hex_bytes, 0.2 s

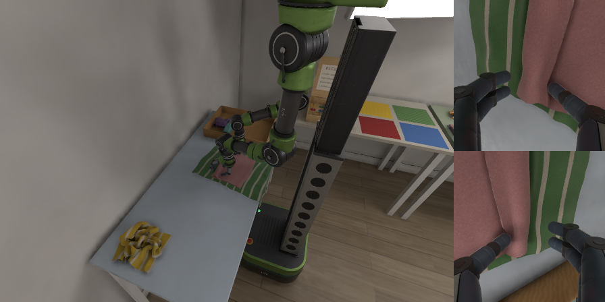R 14 924 1051, -45 88 17, -82 -48 32, 49, tips 0 -33 145, 12 33 147, -12 33 147. L -53 925 877, -45 88 18, 82 48 -31, 49, tips 0 34 145, 12 -33 147, -12 -33 147. Base. Camera 1760, 0 66 75, 100 0 0

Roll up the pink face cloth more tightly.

8058107FC8657F47F989C8007E98028008008008008008007FD7F78007AB7DC7F68FE8008147F9800800800800800800800800800
